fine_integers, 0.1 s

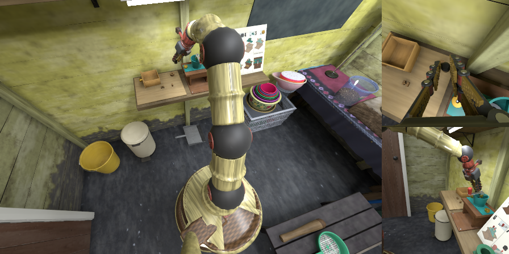R 818 -267 938, 61 7 -79, 11 -99 -1, 20. Base. Camera 36 149 1484, 44 -30 -84, -56 -83 0
81813,-26674,93766,-29268,-1619,-10046,1992,0,0,0

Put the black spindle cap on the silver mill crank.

78764,-29476,96991,-29709,276,-10048,41,-14,2,0
